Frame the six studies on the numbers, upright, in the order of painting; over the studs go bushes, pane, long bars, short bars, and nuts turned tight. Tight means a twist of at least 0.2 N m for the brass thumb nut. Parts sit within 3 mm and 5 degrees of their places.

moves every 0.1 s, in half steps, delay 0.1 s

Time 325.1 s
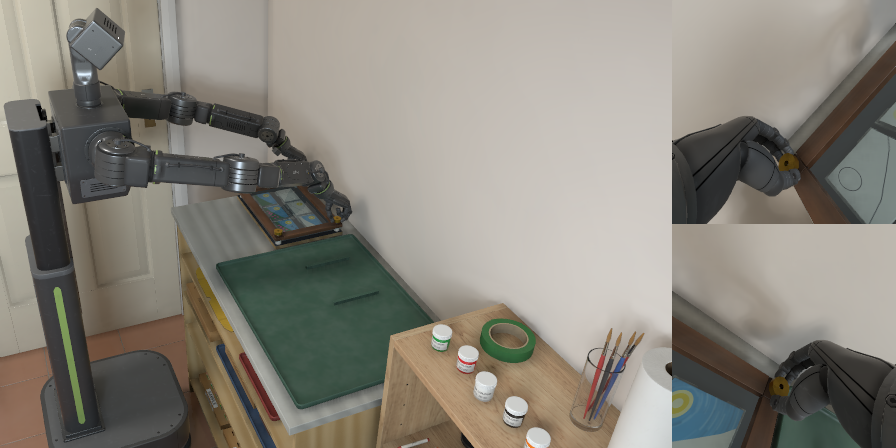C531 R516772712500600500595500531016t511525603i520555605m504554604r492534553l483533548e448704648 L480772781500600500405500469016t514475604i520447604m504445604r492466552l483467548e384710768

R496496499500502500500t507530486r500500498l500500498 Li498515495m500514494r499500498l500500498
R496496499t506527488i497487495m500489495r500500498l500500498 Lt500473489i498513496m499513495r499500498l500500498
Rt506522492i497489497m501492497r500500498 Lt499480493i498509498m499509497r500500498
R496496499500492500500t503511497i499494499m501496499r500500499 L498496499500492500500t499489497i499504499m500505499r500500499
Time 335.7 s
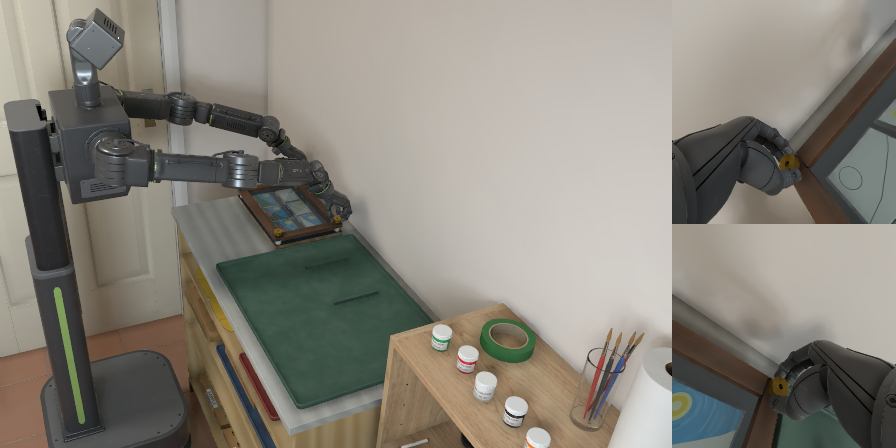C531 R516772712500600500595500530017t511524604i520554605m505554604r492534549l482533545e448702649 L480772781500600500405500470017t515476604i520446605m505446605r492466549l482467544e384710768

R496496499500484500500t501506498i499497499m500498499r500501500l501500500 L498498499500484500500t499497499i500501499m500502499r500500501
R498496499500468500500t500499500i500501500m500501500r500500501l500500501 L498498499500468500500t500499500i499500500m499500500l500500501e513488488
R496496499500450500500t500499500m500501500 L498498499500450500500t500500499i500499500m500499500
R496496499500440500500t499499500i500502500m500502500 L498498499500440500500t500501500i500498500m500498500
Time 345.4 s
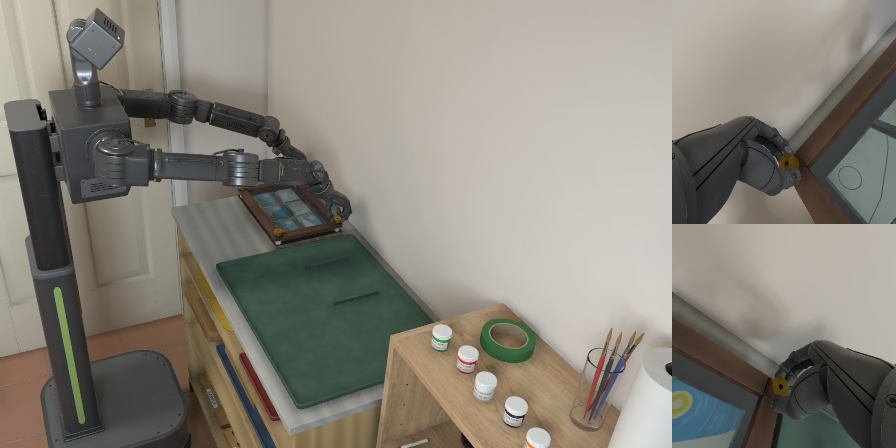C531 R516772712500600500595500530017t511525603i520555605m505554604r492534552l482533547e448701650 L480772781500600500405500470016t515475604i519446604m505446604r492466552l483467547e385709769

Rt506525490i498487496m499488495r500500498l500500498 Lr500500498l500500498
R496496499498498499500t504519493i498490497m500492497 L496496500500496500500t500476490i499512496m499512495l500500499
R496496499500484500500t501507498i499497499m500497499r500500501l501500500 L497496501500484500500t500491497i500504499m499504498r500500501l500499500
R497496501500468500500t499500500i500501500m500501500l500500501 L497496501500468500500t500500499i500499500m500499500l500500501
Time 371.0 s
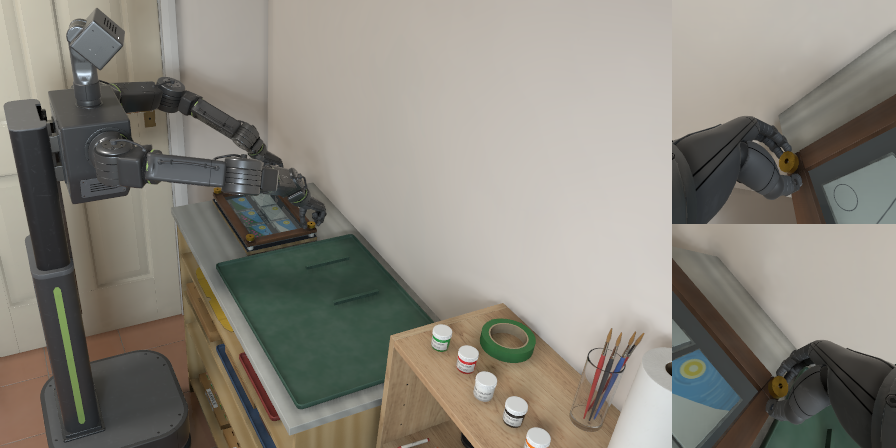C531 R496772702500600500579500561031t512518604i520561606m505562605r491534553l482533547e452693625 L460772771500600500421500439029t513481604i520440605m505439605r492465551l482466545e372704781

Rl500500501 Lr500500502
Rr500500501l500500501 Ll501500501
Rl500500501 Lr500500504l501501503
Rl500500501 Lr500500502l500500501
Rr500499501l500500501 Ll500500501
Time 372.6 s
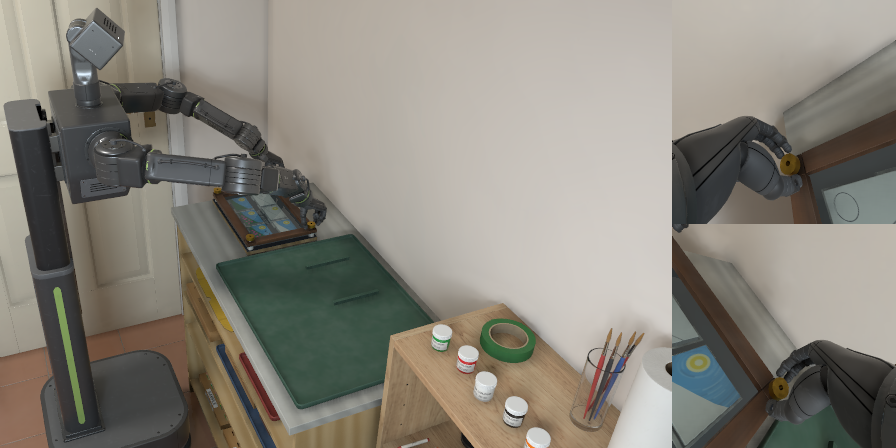C531 R496772702499600499567501575031t512518604i520561606m505561605r491533556l482533550e452693625 L461771772500600499433500426029t513482604i520440605m505439605r492466556l482467550e376706778

R502496501503404499500 L498500499502402501500e578472429
R500496500503400499500e488588508 L498498499502400501500e584460416
R496498499504400500500 L498496499502402501500e585456406
R494498498504410500500 L498494499502412501500e575458405
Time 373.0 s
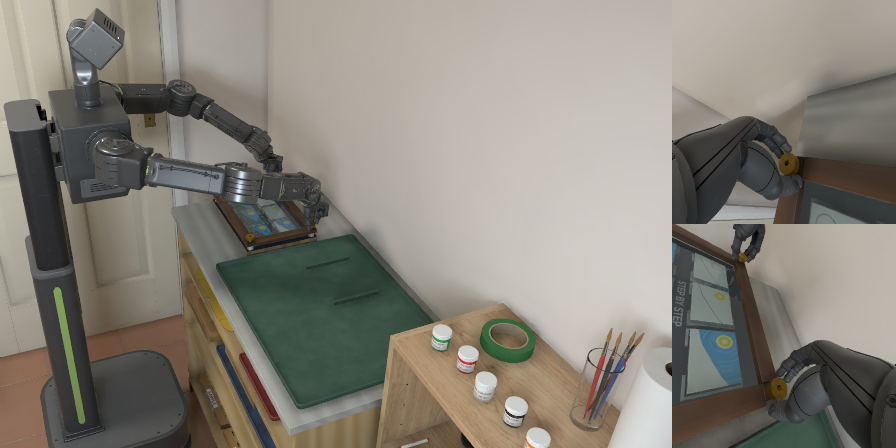C531 R497772703500600498523502597031t512518604i520561606m505561605r491533556l482533550e451703625 L461772772500600499479499402029t513482604i520440605m505439605r492466556l482467550e388700767

R492498499504436500500 L499492502503438499500
hold
hold
L496496500
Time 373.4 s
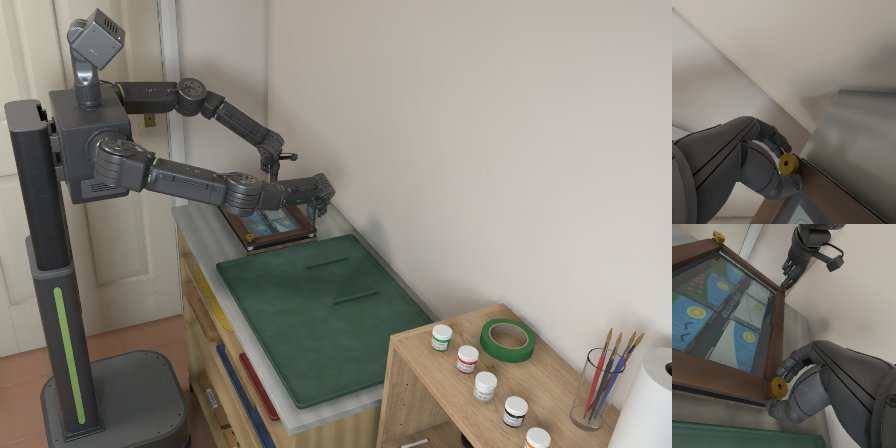C531 R496772702500600500490500599031t512518604i520561606m505561605r491533556l482533550e450708629 L461772772500600500511500401029t513482604i520440605m505439605r492466556l482467550e394697759

hold
Ri500499500 Lt500501501i500499501
R498498499500502500500t500504500i500494500m500495500 L497498501500502500500t500496501i500504501m500504501
R497498501500506500500 L496498500500506500500t500496500i500504500
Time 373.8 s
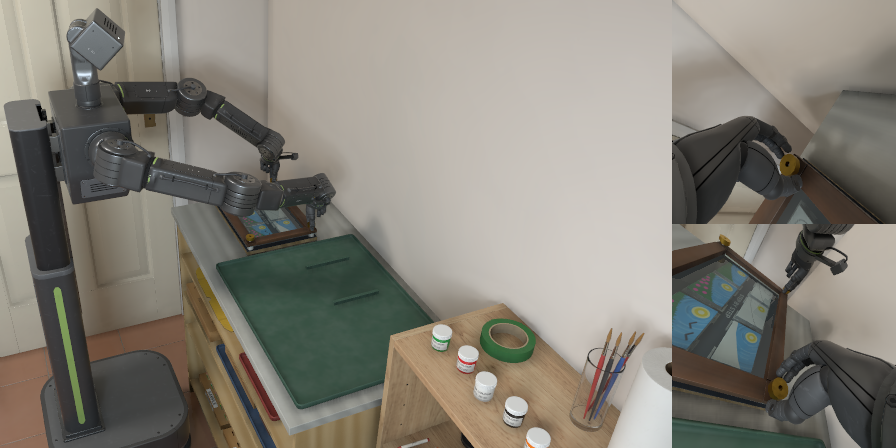C531 R496772702500600500488500599029t512518604i520559606m505560605r491533556l482533550e450708629 L461772772500600500512500401029t513482605i520440606m505440605r492466556l482467550e394697759

R497498501500512500500t500504500i500495499m500495500 L496498500500510500500t500494500i500506500m500505500
R496498500500516500500t500504500m500496500 L496498499500516500500t500495499i500503499m500502499e498492506
R496498499498524499500t501500500m500499500 L496498499500524500500t501485496i499508498m500506497r500500498l500500499
R496498499498534499500t502514496i499492498m500495497r500500498l500500499 L496498499500534500500t502473490i498513496m499511495l501500498
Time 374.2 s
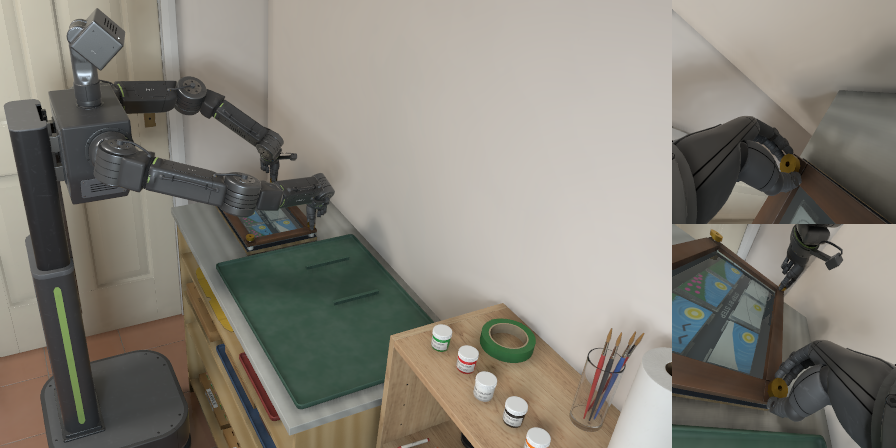C531 R496772703500600500496500600021t512521604i520555605m505555605r491533556l482533550e450707627 L461772772500600500505500400020t513477604i520445605m505444605r492466555l482467550e394695760

R498498499498552499500t503526491i498486496m499489495l500500498 L496498500500552500500t503467484i498516494m499515493r499500497
R496498499500572500500t504532485i498482493m499486493r500500497e508454473 L497496503500572500500t503469485l501500498
R496496499501588498500t505530486l501500498 L497498503500590500500i498516494m500515494r500500498l500500498
R496498500503596499500t505531486i497481493m500487495r500500498l501501498e509430499 L497498503498598499500t501471486m500514494r500500498e449486566
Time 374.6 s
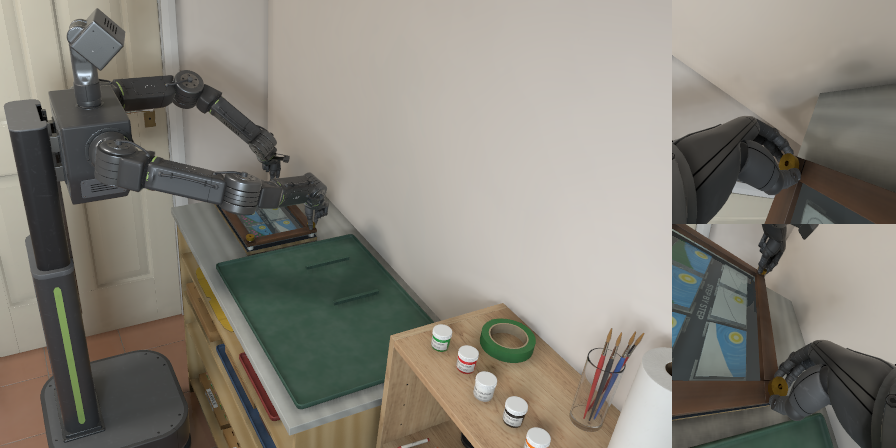C531 R496772702500600498530501596016t512525603i521554605m504552604r491533553l482533548e452701623 L461772771500600500471500404016t515475604i520446605m504446604r491466552l483467547e389691767

R494498500502598501500t505528487m500488495r500500498e505460504 L497498501498600499500t499474489i498513496m500512496r500500498l500500498
R495498502502600501500t504524490i497484495m500490496r500500498l500500498 L497498501498600499500t498479492i499510497m500508497r500500498
R497498501502612501500t504519493i498487496m501492497r500500498l500500498 L497498501500612500500t497483494i499508498m501506498r500500498l500499498
R497498501501624498500t504513496i499489497m501495498r500500498 L496498500500622500500t496488496i500505498m501504498r500500498e442502551
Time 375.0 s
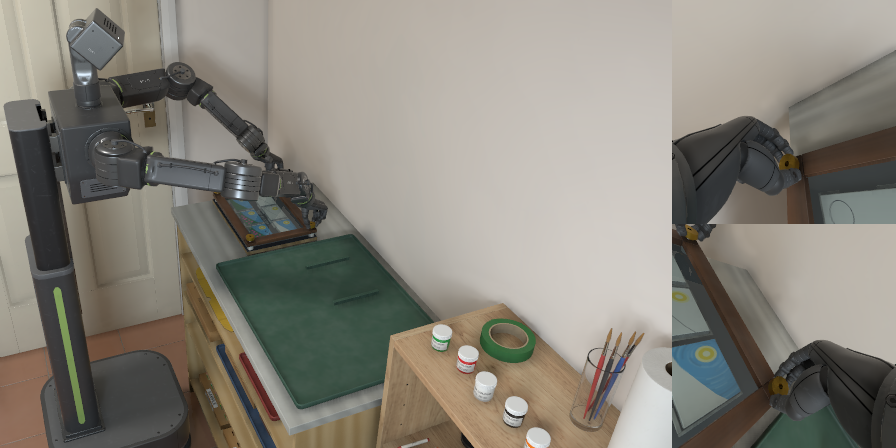C531 R496772702499600499574502567016t511525604i520555605m504553604r492533551l482534545e452696624 L461772771499600500426499433017t515476604i520446605m505446605r492466550l482467545e381689777

R499496502501622496500t504509498i498492498m501496499r500500498l500500498 L496498500500622500500t496491497i500504499m501503499r500499498
R497498501501612496500t503506499i499493499m500498500r500501498l500501498 L496498500499612497500t497492498i500503499m500503499l500499499
R498498499501600498500t503504499i499495499m500499500 L497498501499600497500t499489497i499506499m500507498
R498498499501596498500t503504499m500501500l500501500e490514577 L500498500500594496500t501481494i498510497m499511496r500499499e476544517
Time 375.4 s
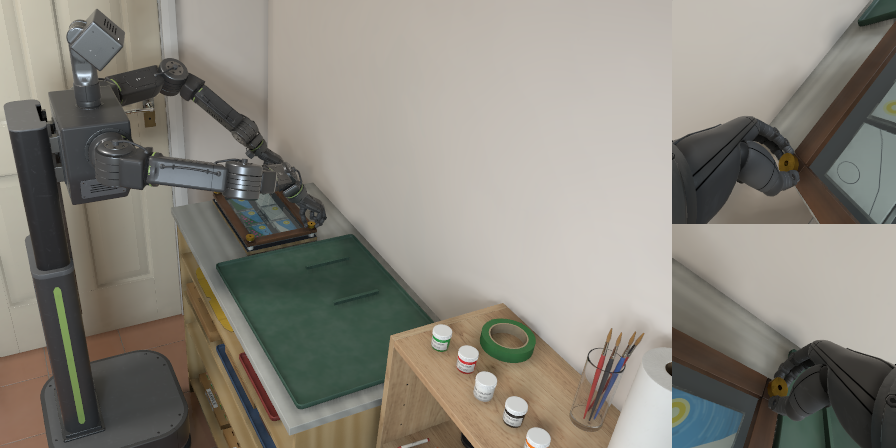C531 R496772702500600500598500518018t511522604i520554606m505553605r492534549l482534543e452698629 L461772771498600500401498483018t512475604i520445605m506444605r492465548l482466544e375689781

R496500499498596499500t504504499i499497499r500501501l500500501e486498591 L502498501500592496500t502475490i498514495m499514494e474584512
R496500500497596501500t503507499i499496499m501500500l500499502e481484604 L500496500499594497500t502476491i498512496m499513495e478610502
R496500499497598501500t504512497i499494498m500497499e474478612 L499498502499596497500t501476491i498510497m500511496
R496498499499598502500t504518495i499491497m500493498r500501500l501500500e469490614 L497498501496598499500t500477492m500509497l500499499
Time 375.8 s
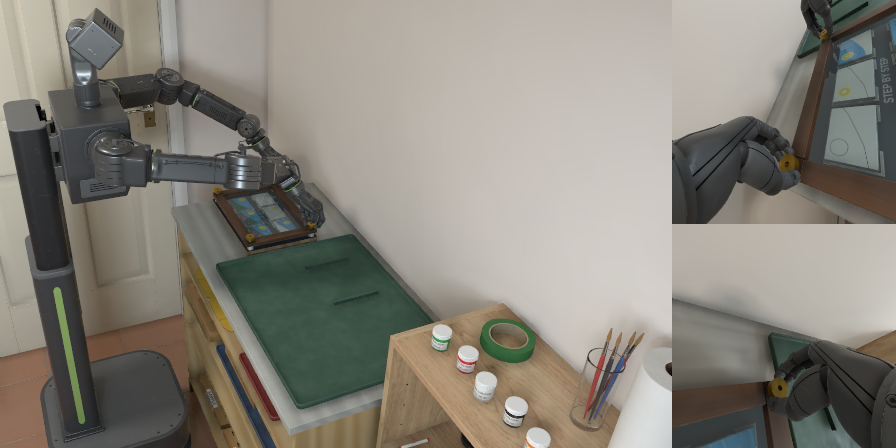C531 R496772702500600500592500462019t512522604i520554606m506554605r492535549l482534545e450698645 L461772771499600501408498539017t514476604i520447605m505446605r492464548l482466543e371702783

R496496499500580500500t505519494i498490496m499492497r500501499e470496596 L498498499497578497500t499480493i498508497m500508497
Ri498490497m499494498r500501498l500501499 L498498499497550497500t497484495i499507498m500506498
Rt505517495i498491497l500501499 Lt497489496i499506498m500505498
Rt505516495m500495498 Lt496492498i500504499m500503499
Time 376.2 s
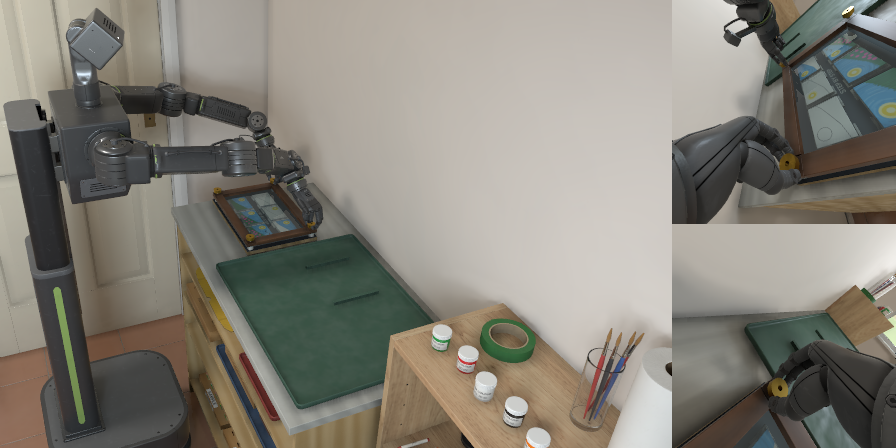C531 R496772702501600500574500433017t512523604i520553605m505553605r492536548l482535544e446696656 L461772772500600500426500567017t514476604i520446605m505445605r492464547l482465542e374708779

R498498499499504502500t505515496i499491497m500496498l500500499 L499498497t496493498
Rt505514496i499492497 Lt497489497i499505499m500505498
Rt505513496 Lt498486496i499506498m500506498
Ri499493498
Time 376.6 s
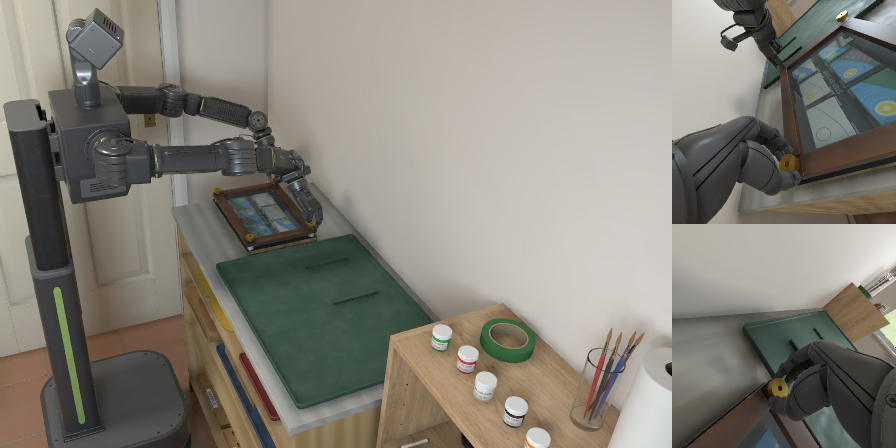C531 R496772702501600500574500432018t512523604i520553605m505553604r492536547l482535543e446697657 L461772771500600500427500568018t513476604i520446605m505445605r492464547l482465542e375708779

R498498499499496502500t503509498i499495499m500498499 L500498500500496500500t499491498i499504499m500504499
R496498499499482502500t501502500i500499500m500499500 L501498498500482500500t500498500i500501500m500501500
R499498497499462502500t500499500i500501500m500501500 L501498498499460502500t500501500i500499500m500499500
R499498497499434502500t500499500i500501500m500501500 L500498500501432503500t500501500i500498500m500498500
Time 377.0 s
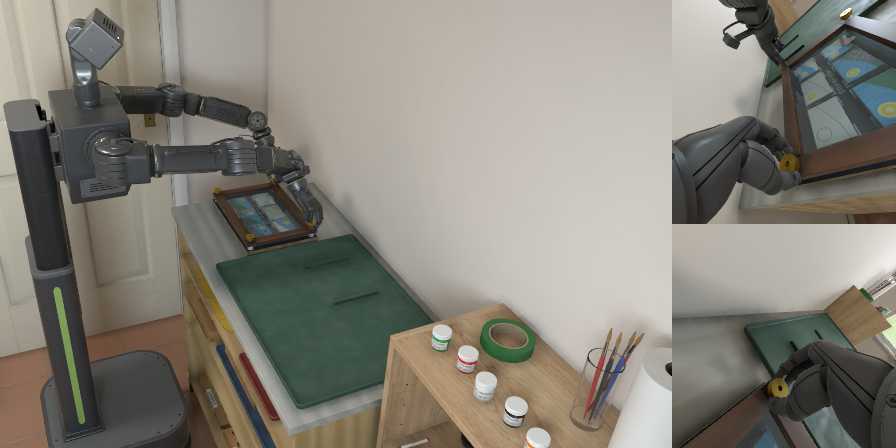C531 R496772702500600500579499438020t512521604i520554606m504553605r492536547l482535543e447696655 L461772772500600500422500562020t513478605i520446605m505444605r492464547l482465542e373707780

R498498499502412501500t500499500i500502500m500502500e525464430 L500498500502408501500t500502500i500497500m500498500
R496498499502398501500t500498500i500503500m500503500 L497498497501396498500t500502500i500498500m500497500
R494498498502394501500t500496500i500505500m500505500r500500501l500500501e522484414 L496498494499396497500t500504500i500496500m500496500r500500501l500500501
R493498495499396502500m500505500r500499504l501498502 L495496492497398497500m500497500r500501504l501502503e511464500
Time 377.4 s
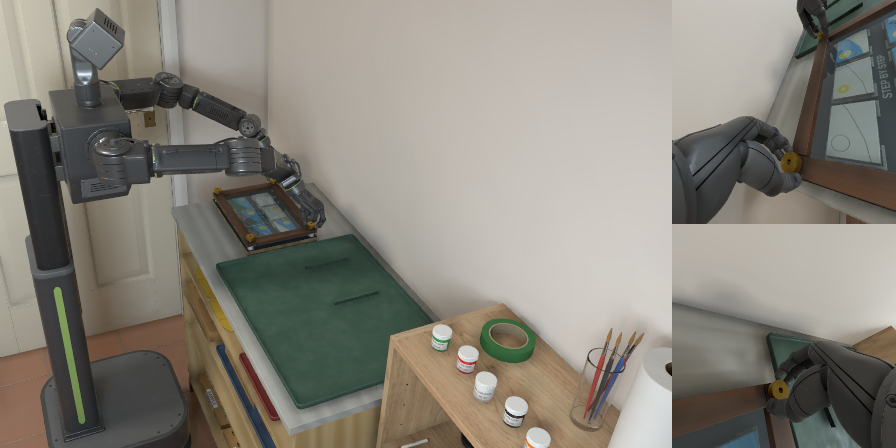C531 R496772703500600500599500484026t512518604i520558605m504557605r492536548l482535543e451690643 L461772772499600501401498516026t513480605i521442605m505441605r492464548l481465543e370698784

R495500496499388502500t501499500i500503500m501504500r500499503l500498504 L498496495499388497500r500501503l500501503
R497500497499374502500r500499505l500499503e507504415 L501496498499374497500r500501505l500502505
R496500499502374501500r500499504l500500502 L502496501501372496500r500501504l500500503
R496498499502384501500t500501500r500499504l500500501 L502494501502382494500i499500500r500501504
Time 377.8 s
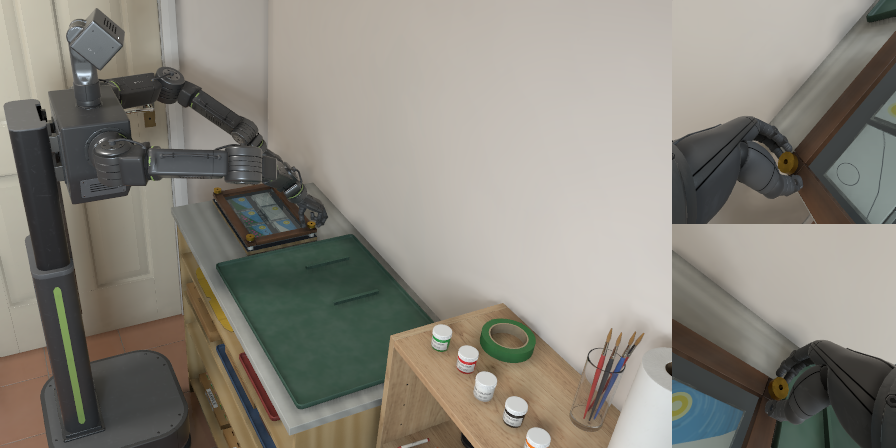C531 R496772703499600498589502546031t513517604i520561605m505561605r492534553l482533547e452690630 L461772771498600499411498455030t513482605i521439605m505439605r492466553l482467548e373698782

R499496497504398500500r500500502l500500501 L500496500503394497500l501501502
R503496499503408499500l500500501e498526478 L498498499503402499500e554514450
R504494501503410499500r500500501l500500501e496566473 L498498499502406501500e562500440
R501496503503410499500l501500503e490598477 L496500499502406501500l500500501e569488432
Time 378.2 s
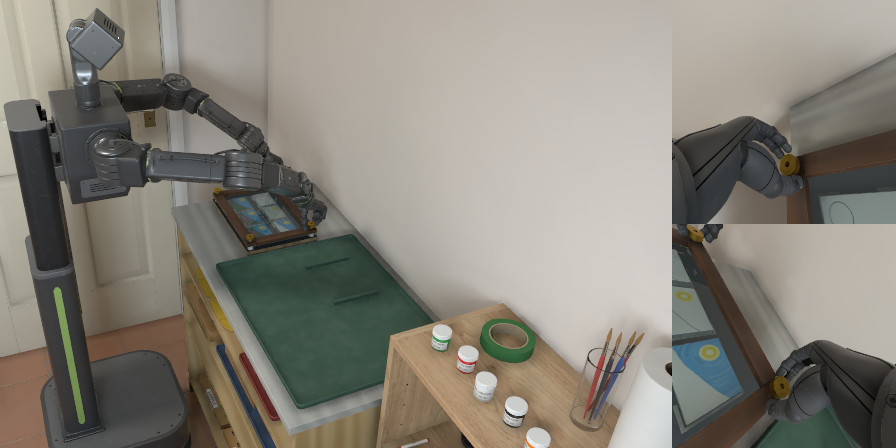C531 R496772703500600498553502585030t513518604i520561605m505561605r492534555l482533548e453693625 L461772772500600500448500415030t513482605i520439605m505439605r492467555l482468549e381700775

R499498497504406500500 L496500499501406503500e574478419
R498498495504402500500 L496498499502402501500e573482410
R495498496504408500500 L496496499500408500500e570486407
R494498500504432500500 L498494499500434500500
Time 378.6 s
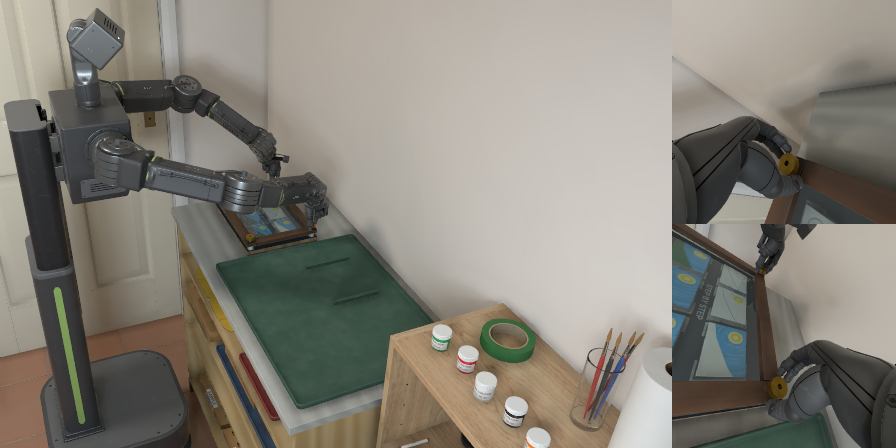C531 R496772702500600499505501600030t513518604i520561605m505561605r492534556l482533550e451706626 L461772772500600500496500400030t513482605i520439605m505439605r492467555l482467550e391697763

hold
L496496499500486500500
hold
L496498500
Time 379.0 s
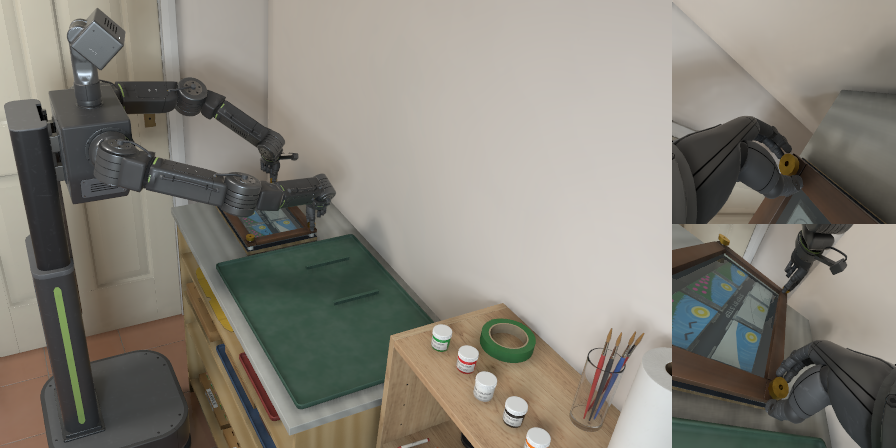C531 R496772702500600501488499599030t513518604i520561605m505561605r492534556l482533550e450708629 L461772771500600500512500401030t513482605i520439605m505439605r492467555l482467550e395696759

Rt500501500i500498500 Lt500498500i500501500m500501500
R497498501500504500500t500505500i500494500m500496501 L497498501500502500500t500494500i500505500m500505500
R497498501498508499500 L496498500500506500500
R497498501498512499500t500505500i500495500m500495500 L496498500500512500500t500495500i500505500m500505500
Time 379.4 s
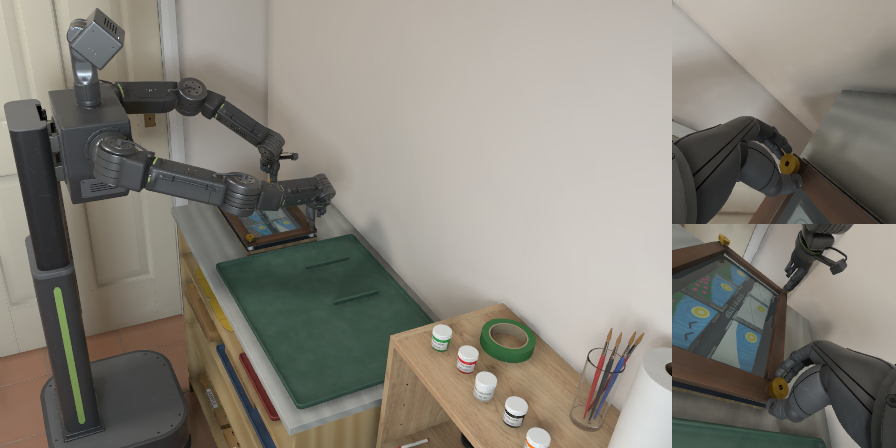C531 R496772703500600500490500599023t513521605i520556606m505558606r492534556l482533550e450708629 L461772772500600500511500401023t513478605i520443605m505443605r492467555l482467550e394696759

R496496499500516500500m500498499 L496498500500516500500t500493498i500503499m500503499
R496498499500524500500t501516495i499492497m499493497r500500498l500500498 L496498500500524500500t501480493i499509497m500508496r500499498l500500498
R496498499500536500500t503528489i498486495m499488495 L496498500500536500500t502473489i499512496m500512495r500500497l501500498
R498498499498556499500t504530486i498484493m499487494r500500497 L496498500500556500500t502473489m500512495e477476536
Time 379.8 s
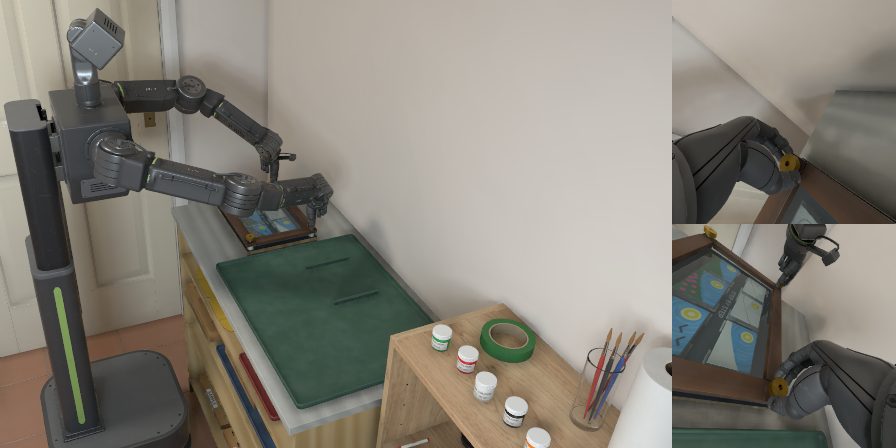C531 R496772702500600500502500600017t512524604i520555605m505554604r492534554l482533549e451707626 L461772771500600500499500400017t514475604i520446605m505445605r492466553l482467549e393695762

R498496499498576499500t505529487i497483494m500487495l500500498e505464470 L496496500500576500500t502470486i498514495m499514494r500500498l501500498
R497496501500592500500t504520493i498486496m500491497r500500498 L497498503500592500500t502471487i498513495r500500498
R496498500502600501500t504521493r500500498l501500498 L497498501500602500500t501474489i498512496m499512495r500500498l500500498e444486567
R494498500503604499500t502520493i498487496m500492497r500500498l501500498e505464504 L497496501498606499500t500478491i498510497m500510496r500500498l500500498
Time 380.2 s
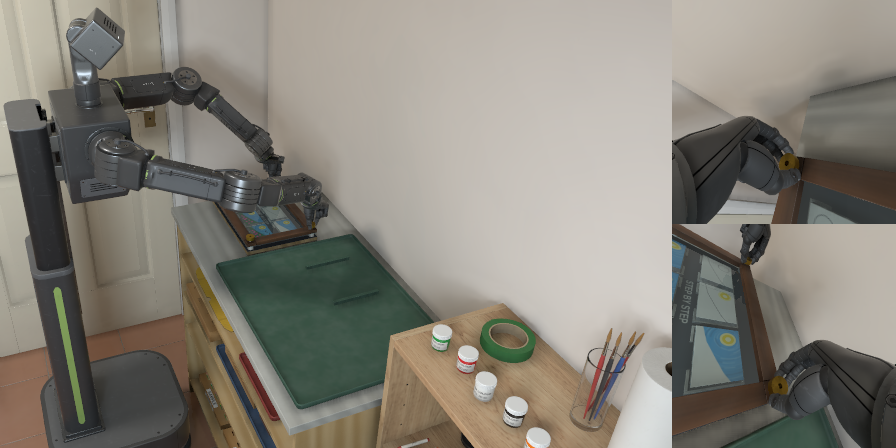C531 R496772702500600498544502590017t513525604i521555606m505554604r492534552l482533547e452700622 L461772771500600500456500410016t515475604i520446605m504446605r492466551l483467547e387690770

R496498500503610499500t502515495i498490497m500495498r500500498 L497498501498610499500t499482493i499507498m501507497r500500498
R497498501503620499500t502509497i498492498m500497499r500500498l500500498 L497498501498620499500t498485495i499505499m501505498r500500498l500500498e437506559
R499498502501626496500t503506498i499494498m500497499r500500498e499518553 L496498500500626500500t498487496i499504499m501504498l500499498
R500498500501618496500t503505499m500498499l500500498 L496498499501618498500i499504499r499499498
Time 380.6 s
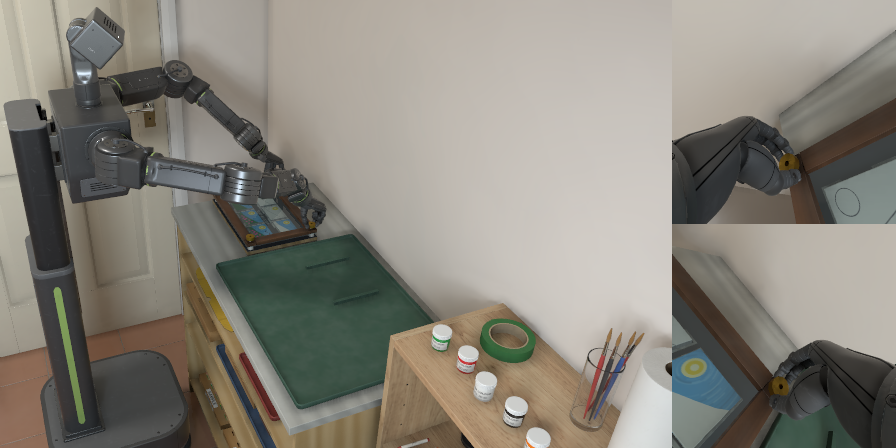C531 R496772702499600499583501555018t511524604i521555606m505555605r492534550l483533545e452698623 L461772771499600500416499445017t514475604i520446605m505445605r492467549l482467545e380689777

R500496500500606496500t503508498i498492498m500497499r499501499l500501499 L497498501499604497500i499506498m500506498
R498498499501596498500t504515496i498490497m500494498 L500498500499594497500t500482494i499509497m500509497l500499500e477522515
R496498499500592500500t505525491i498487496m500491497e491508580 L500496500499590497500t501476490i499512496m499513495r500499499e475562516
R496498499499592502500i498488496r500501499e489492590 L501496498499590497500t501472488i498514495m499514494l500499500e468598511
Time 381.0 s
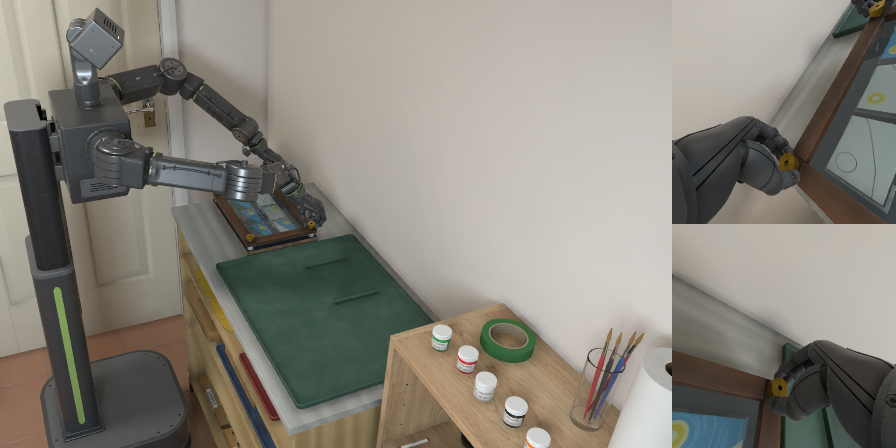C531 R496772702500600501600500495017t512523604i520553605m505553604r491534548l482534544e451701635 L461772771498600501400498506017t513475604i520446605m505445605r491465548l482466543e373691783

R496498499497594501500t505522492m500493497l500501499e482480602 L499496502499592497500i498512496r500499499l500499499
R496498499497596501500t505519494i498489497m500494498r500501499e475478610 L499498502499596497500t501472488m500512495r500499500
R499498497498596499500t504516495i498491497m500495498r500501499e466482616 L499498502497596497500t501475490i499510497m501510496
R499498497500572500500t504513497i498492498m500497499 L499498497497572497500t499478491i499509497m501509496r500499500
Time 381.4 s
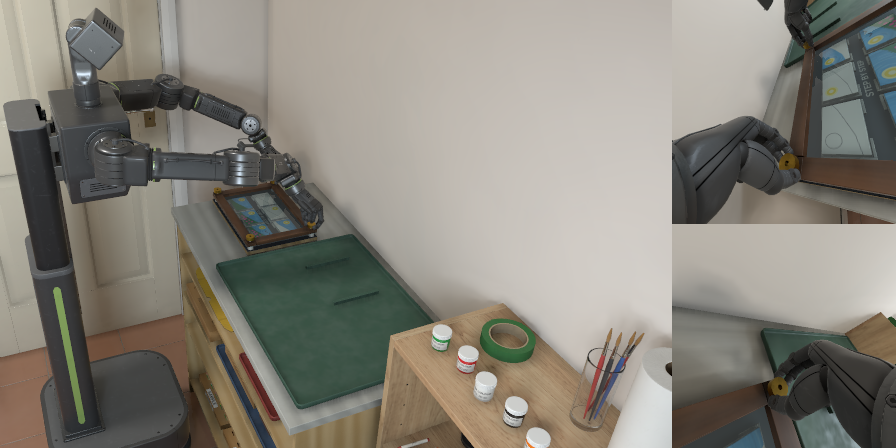C531 R496772702500600500588500453017t512524604i520554606m505553604r492535547l482535543e449699646 L461772772498600501412498547016t514475604i520446605m504445604r492464547l482465543e371703783

R498496499500544500500t503510498i499494498m500499500 L499498497497544497500t498482493i499508498m501508497
Rt503508498m499500500 Lt497485495i499506498m500506498
Rt504507499i500496499r500500501l500499501 Lt497486495
Rt503506499i499497499m500501500r500500502 Lt497487496
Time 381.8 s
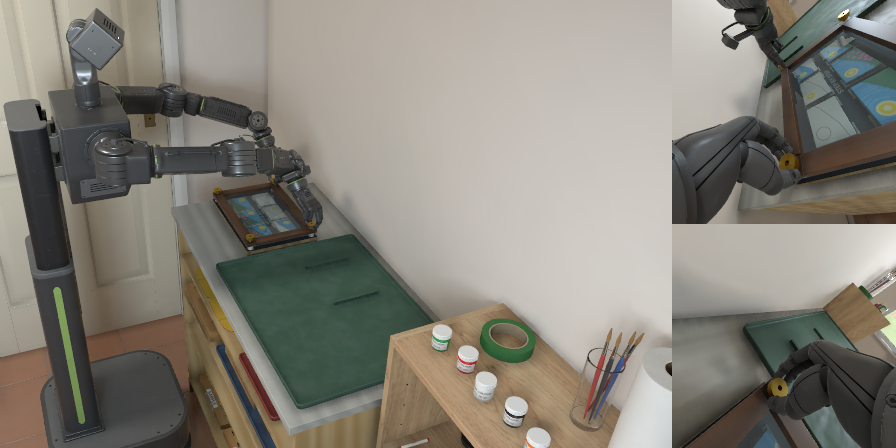C531 R496772702500600500574500432019t512522605i520554605m505554605r492536547l482535543e446697656 L461772772500600500427501568017t514475604i520446605m505445605r492464547l482465543e375708779

Rt504508499i499496499m501499500l500499502 Li499505499m500506498
R498500499499494502500t502504499i499497499m500499500l500500501 L499498497502492501500t499492498i499503499m500503499
R499500497500480500500t500501500i500499500m500499500r500500499l500501499e505488493 L501498498502478501500t500499500i500501500m500501500
R499500497500456500500t500499500i500501500m499500500 L501498498502456501500t501500500i500499500m500499500
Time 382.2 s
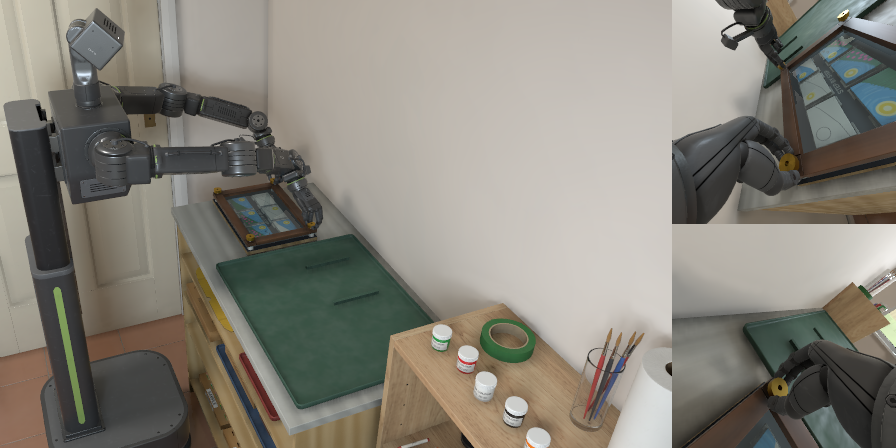C531 R496772702500600500575500434020t512522605i520554606m505554605r492536549l481535544e446697656 L461772772500600500424500566019t513477604i520446605m505444605r492464547l482465543e374708779

R499498497500430500500t500498500m500502500 L501498498502430501500t500501500i500498500m500498500
R497498497500410500500t500498500i500502500m500503500r500500499 L499498497500408500500t500501500i500497500m500498500
R496498499499400502500t500497500i500503500m500503500 L497498497500398500500t500502500i500498500m500497500
R494500498499396502500t500496500i500506500m500504500r500500501l501499502e520488414 L496496494499398497500t500503499i500497500m500497500e503446508
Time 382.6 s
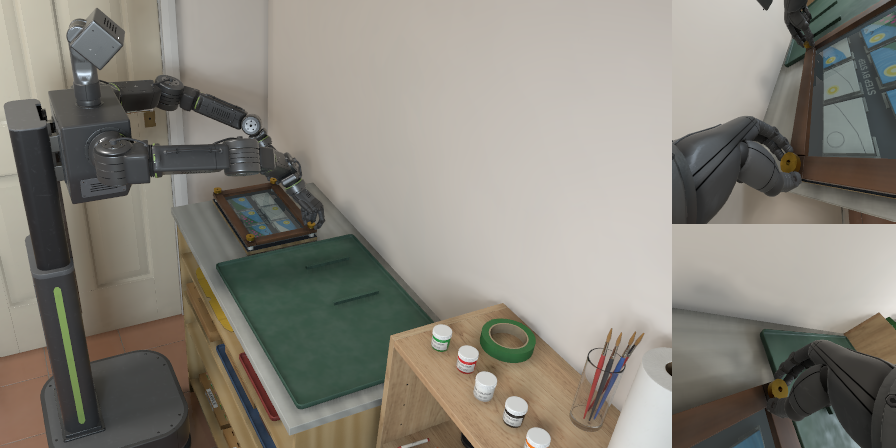C531 R496772703500600500596500471025t512519605i520557606m505557605r492536547l481535543e450691646 L461772772499600502404498528024t513479605i520443605m505442605r492464547l482465543e371700783

R497498497500396500500t501498500i500504500l500499502 L497496492497398497500i500498500
R497500497502386501500m500503500r500498505l501498504 L498496495499386497500t500503500r500500501l500500501
R496498499502374501500r500499504l500499502e508502413 L501496498500372496500i500499500r500502503l500501503
R496498499502376501500 L502496501501372496500r500502505l501503504
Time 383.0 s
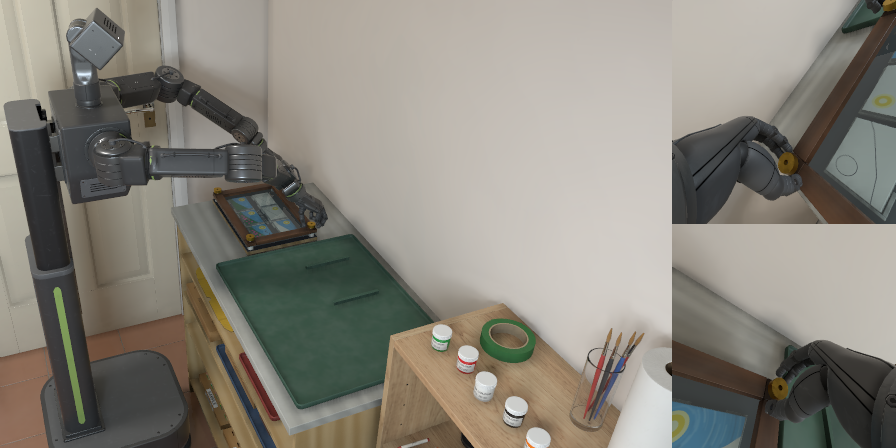C531 R496772703499600499595501531031t513517605i520561606m505561605r492534551l482533546e452690633 L460772771498600499405498470029t513482604i520440605m505440605r492464548l482465544e372697783

R499498497502386501500m501500500r500500502l500500501 L504494501502384494500r500501504l501502504e550516459
R501496498502400501500 L502496501503396497500l500500503
R502496501503406499500r500500502l500500501e499530476 L497498501503404499500r500500502l500500502
R501494503503410497500l500500501e496570471 L496500499502406501500e560510439
